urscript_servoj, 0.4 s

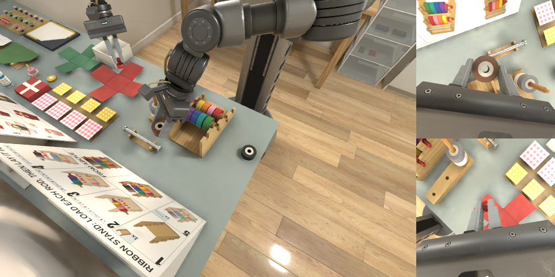R joints 115 48 -118 102 -50 17 -92, 582 -275 982, 22 39 -89, 87 -50 0, 10. L joints 104 4 -111 71 -54 2 -49, 692 8 955, 40 -23 -89, -50 -87 0, 48. Torso joints 686. Camera 903 304 1437, -45 -29 -84, -58 81 3
servoj([2.0083, 0.8430, -2.0591, 1.7746, -0.8760, 0.2965, -1.5983]) # right
rq_move(231) # right
servoj([1.8173, 0.0724, -1.9415, 1.2369, -0.9401, 0.0417, -0.8549]) # left
rq_move(144) # left
set_torso([0.686])

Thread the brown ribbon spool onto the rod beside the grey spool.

rq_move(255) # right
servoj([1.8907, -0.0502, -1.8447, 1.3399, -1.0616, 0.0043, -0.6489]) # left
rq_move(168) # left
